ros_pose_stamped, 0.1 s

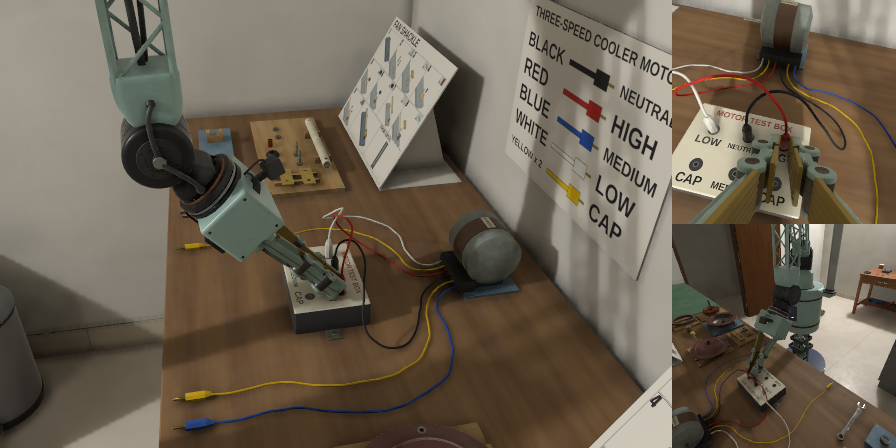R 690 342 75, 64 6 -76, 10 -100 0, 11. Camera 541 -390 651, 18 82 -54, 98 -21 1
pose: {position: {x: 0.6896, y: 0.3416, z: 0.0751}, orientation: {x: -0.938, y: -0.047, z: -0.344, w: 0.015}}
gripper: {position: 0.0114}

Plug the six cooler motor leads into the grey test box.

pose: {position: {x: 0.6896, y: 0.3418, z: 0.0761}, orientation: {x: -0.938, y: -0.046, z: -0.344, w: 0.014}}
gripper: {position: 0.0000}
